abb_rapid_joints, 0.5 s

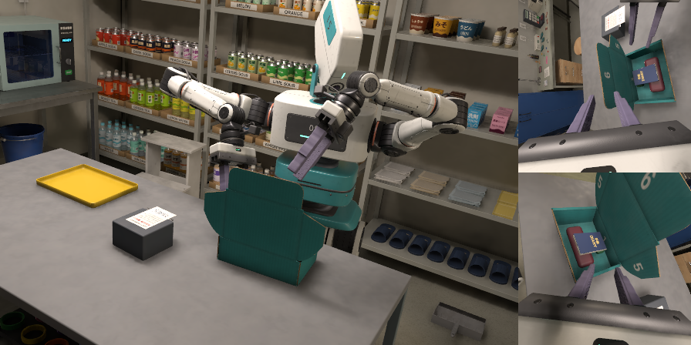R joints 121 47 -111 116 -93 54 13, 525 -115 125, 50 32 -81, 79 -56 27, 48. L joints 125 29 -99 80 -71 65 -49, 605 60 295, 51 -39 -77, -81 8 -58, 46. Torso joints 310. Base. Camera 1672 304 718, -89 -28 -37, -34 94 9
T_ROB_R: MoveAbsJ [120.7,47.2,-111.0,115.9,-93.1,53.7,13.2], vmax, fine, tool0;
T_ROB_R: g_MoveTo 47.5;
T_ROB_L: MoveAbsJ [125.2,29.4,-98.7,79.9,-71.3,65.5,-49.3], vmax, fine, tool0;
T_ROB_L: g_MoveTo 45.5;
Set_torso [309.5];
Set_base [0.0,0.0,0.0];

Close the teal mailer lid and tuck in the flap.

T_ROB_R: MoveAbsJ [116.3,62.7,-105.8,113.4,-75.1,53.6,-43.0], vmax, fine, tool0;
T_ROB_R: g_MoveTo 36.5;
T_ROB_L: MoveAbsJ [125.3,29.8,-98.8,80.5,-71.8,64.9,-48.6], vmax, fine, tool0;
Set_base [0.0,-0.1,0.0];
